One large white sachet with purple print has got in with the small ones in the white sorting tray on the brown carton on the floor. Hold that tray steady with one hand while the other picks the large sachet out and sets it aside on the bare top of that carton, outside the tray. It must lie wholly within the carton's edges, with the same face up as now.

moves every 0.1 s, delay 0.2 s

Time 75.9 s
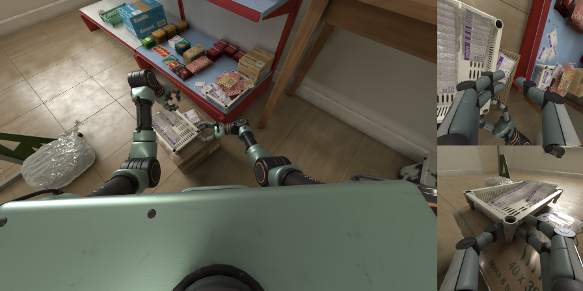C564 R475671352404528503501492600026t500481647i512534647m488516646e545615283 L448642380522590539551456574018t500518646i512483647m488483647e439614282

Rt500500499i500498500m500496499 L499499499t500504500i500496500m500496500
Rt500499500i500499500m500498499 L494496495t500512500i500488500m500487500
Rt500499501i500501500m500500499 L489493490t500520500i500480500m500480500
R500498499t500498501i500502500m500502500 L485491487m500483500
R502498499t500497500i500504500m500504500 L483491486
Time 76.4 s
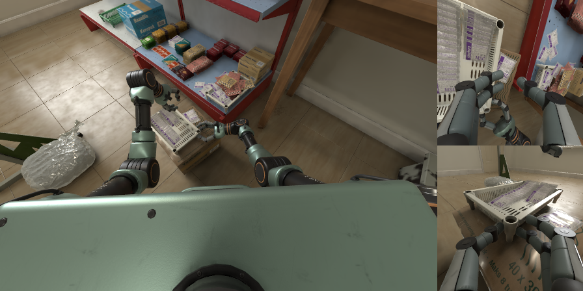C564 R475671352404528503501492600028t500481646i512534647m488517646e545615283 L446641378522590538551456574032t500525646i512476647m488476647e437615280

R507497499t500496500i500505500m500504500 L482490485
R513496500t500485499i500511500m500514501 L482491485
R517493499t500479498i500518499m500521500 L482490485
R520491498i500513499 L483491485
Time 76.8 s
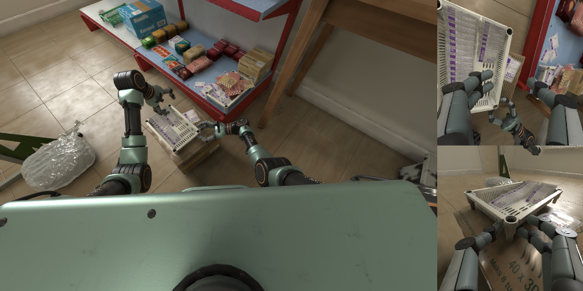C564 R477671352404528503501492600036t500477647i512538647m488521646e547616282 L439637372522590539551456574058t500538646i512463647m488463647e429616276

R522486497503499500500t500491499i500505499 L484491486
R522480495506498500500i500497500 L486492489
R523474492508497500500i500494500 L491495493
R522472492509497500500i500493500
